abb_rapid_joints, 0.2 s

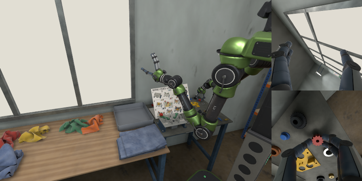R joints 38 34 40 42 -67 93, 585 -523 28, 0 0 -100, -82 -57 0, 24, tips 0 -20 145, 12 21 147, -12 20 146. L joints 13 0 144 1 -55 0, 560 324 631, 77 16 62, 60 13 -79, 126, tips 0 75 145, 12 -74 147, -12 -74 147. Torso joints 729. Base. Camera -204 973 924, 73 -52 -45, -58 -81 -1
T_ROB_R: MoveAbsJ [37.6,34.1,40.0,42.1,-66.6,92.8], vmax, fine, tool0;
T_ROB_R: g_MoveTo 23.7;
T_ROB_R: Set_thumb [0.0,-20.1,145.3];
T_ROB_R: Set_index [11.5,21.3,146.6];
T_ROB_R: Set_middle [-11.5,20.1,146.4];
T_ROB_L: MoveAbsJ [12.6,-0.3,144.0,0.7,-55.5,-0.4], vmax, fine, tool0;
T_ROB_L: g_MoveTo 126.1;
T_ROB_L: Set_thumb [0.0,75.2,145.4];
T_ROB_L: Set_index [11.5,-74.0,146.6];
T_ROB_L: Set_middle [-11.5,-74.0,146.6];
Set_torso [729.1];
Set_base [0.0,0.0,0.0];

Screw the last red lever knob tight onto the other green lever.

T_ROB_R: MoveAbsJ [37.4,31.6,47.1,40.9,-70.6,95.5], vmax, fine, tool0;
T_ROB_R: g_MoveTo 8.7;
T_ROB_R: Set_thumb [0.0,-14.2,143.7];
T_ROB_R: Set_index [11.5,14.4,144.7];
T_ROB_R: Set_middle [-11.5,14.4,144.6];
T_ROB_L: Set_index [11.5,-74.1,146.5];
T_ROB_L: Set_middle [-11.5,-74.1,146.5];
